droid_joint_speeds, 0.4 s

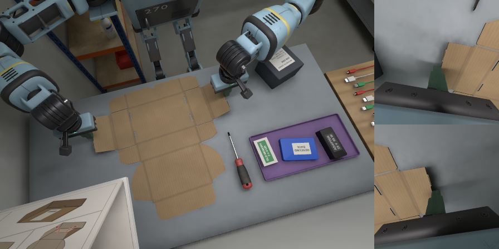R joints 131 65 -100 97 -89 91 -148, 514 -418 42, -1 -6 -100, 0 -100 6, 0. L joints 129 25 -97 97 96 -88 72, 512 99 41, 0 6 -100, 1 -100 -6, 0. Torso joints 352. Base. Camera 807 -119 703, -32 6 -95, 30 95 -4

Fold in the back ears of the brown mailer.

[0.15, -0.06, -0.04, 0.02, 0.09, 0.09, 0.07, 1.00, 0.09, -0.08, 0.05, -0.08, 0.10, -0.07, 0.01, 1.00, -0.003, 0.000, 0.000, 0.000]
